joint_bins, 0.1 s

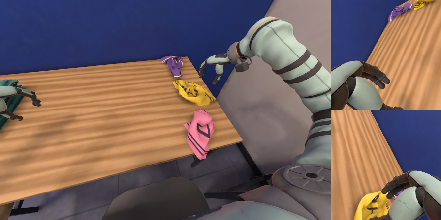R joints 40 77 -7 118 112 -94 41, 480 -296 1042, -1 0 -100, 86 51 -1, 46, tips 12 10 105, 18 68 105, 3 69 105. L joints 32 89 -9 115 113 -76 28, 478 333 1022, -1 0 -100, -87 49 1, 46, tips 13 -10 104, 18 -68 105, 4 -69 105. Torso joints 224. Base. Head -15 45. Camera 160 -22 1337, 56 -18 -81, -26 -97 4

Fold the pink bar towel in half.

131 125 124 124 127 127 127 144 128 128 128 128 128 128 128 128 128 134 124 123 125 127 125 128 144 128 128 128 128 128 128 128 128 128 128 128 128 128 128 128
